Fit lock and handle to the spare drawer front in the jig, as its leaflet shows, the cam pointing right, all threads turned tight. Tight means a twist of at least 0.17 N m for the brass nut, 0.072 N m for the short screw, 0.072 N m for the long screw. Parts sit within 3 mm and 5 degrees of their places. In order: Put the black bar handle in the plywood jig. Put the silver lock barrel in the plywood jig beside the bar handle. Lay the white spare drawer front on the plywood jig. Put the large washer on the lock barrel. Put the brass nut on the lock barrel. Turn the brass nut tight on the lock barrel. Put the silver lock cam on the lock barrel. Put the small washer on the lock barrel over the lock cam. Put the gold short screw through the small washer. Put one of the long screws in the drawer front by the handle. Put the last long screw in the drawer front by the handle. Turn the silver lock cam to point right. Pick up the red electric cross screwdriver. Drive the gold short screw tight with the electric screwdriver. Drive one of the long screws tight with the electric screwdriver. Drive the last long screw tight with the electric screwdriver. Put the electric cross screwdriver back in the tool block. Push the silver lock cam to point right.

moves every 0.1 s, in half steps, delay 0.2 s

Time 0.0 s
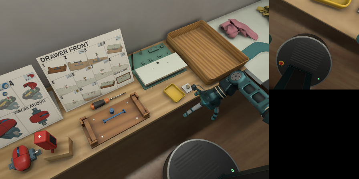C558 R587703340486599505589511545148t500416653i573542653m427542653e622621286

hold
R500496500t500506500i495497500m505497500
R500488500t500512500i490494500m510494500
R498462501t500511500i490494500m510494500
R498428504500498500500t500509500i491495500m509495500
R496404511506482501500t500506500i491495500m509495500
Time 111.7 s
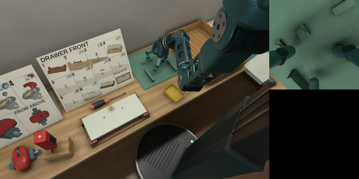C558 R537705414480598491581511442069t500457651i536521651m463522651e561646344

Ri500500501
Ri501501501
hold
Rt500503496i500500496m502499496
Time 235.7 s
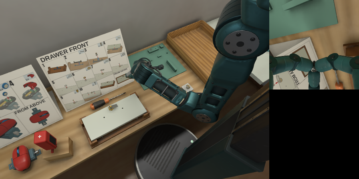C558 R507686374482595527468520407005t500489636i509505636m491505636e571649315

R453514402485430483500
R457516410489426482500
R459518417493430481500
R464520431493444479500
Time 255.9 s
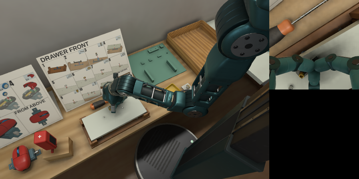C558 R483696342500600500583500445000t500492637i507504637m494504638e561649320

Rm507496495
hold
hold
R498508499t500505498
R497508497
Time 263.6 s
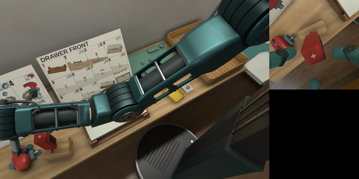C558 R423649292500600500573500432065t500459649i536521648m465520648e496607299

hold
R502500501
hold
hold
R500500500
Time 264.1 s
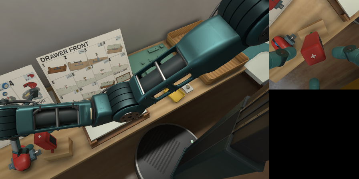C558 R423649292500600500573500432065t500459649i536521648m465520648e497608300

R500506500500502500500
R498532499500510500500
R496558499500516500500
R498572500500512500500
R498574500
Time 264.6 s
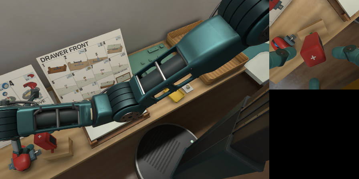C558 R423652292500600500571500430065t500459649i536521648m465520648e497608299

R500574500
R500572500
R500566500
R500556500
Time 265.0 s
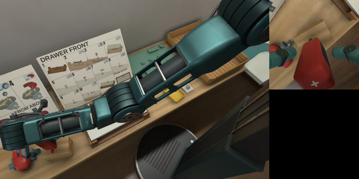C558 R422665292500600500567500426065t500459649i536521648m465520648e497608299

R500532500
R500510500
hold
hold
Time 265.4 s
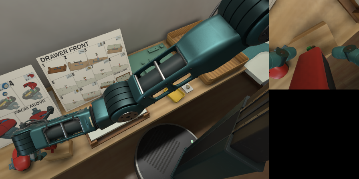C558 R423679292500600500567500426065t500459649i536521648m465520648e496606299

Rt500502497i497498496m503498496
Rt500507492i492496488m508496488
Rt500511489i490494489m510494489
Rt500510492i491495493m509495493
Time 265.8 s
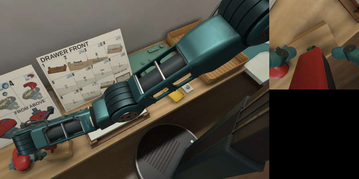C558 R423679292500600500567500426064t500460648i535520648m465520647e496607299

Ri496498498m503498499
Rt500506502i495497498m507496497
Rt500509501i488493493m515491492
Rt500514498i482490489m521488487
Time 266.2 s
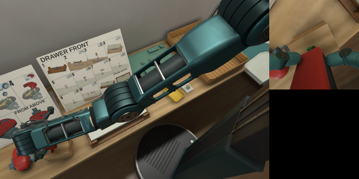C558 R423679292500600500567500426045t500468639i525514637m473516638e496607299

Rt500515495
Rt500510497i490494494m515491492
Rt500505498i496498497m509494495
Rt500503499i499499499m506496497
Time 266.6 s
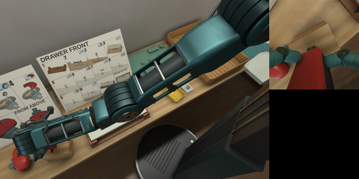C558 R422679292500600500567500426042t500468643i522513636m474515638e496607299

Rt500502500i500500499m505497498
Rt500502500i500501500m504497498
Rm503497498
Rm503497498
Rt500508495i491495497m512492495
Rt500512488i489494496m513491494
Rt500513487i488493495m515490493
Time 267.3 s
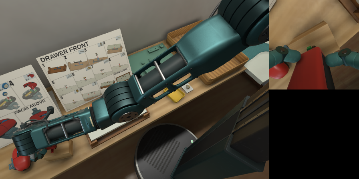C558 R422678292500600500567500426044t500467644i524514637m474515638e496607299

Rt500511490i491495496m513491494
Rt500513491i490494496m515490493
Rt500518489i484491491m520486488
Rt500522486i479488486m525483482
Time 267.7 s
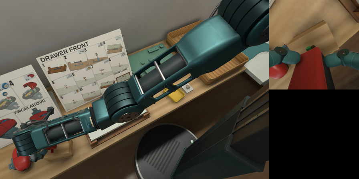C558 R423679291500600500567500426042t500467640i522513637m474515638e496607299

Rm525483482
Rm525483482
Rm525483482
Rm525483482
Rm525483482
Rm525482482
Rt500521486m525482482
R500494502m525482482
R500486502m525482482
R500476500m525482481
R500468500m525482481
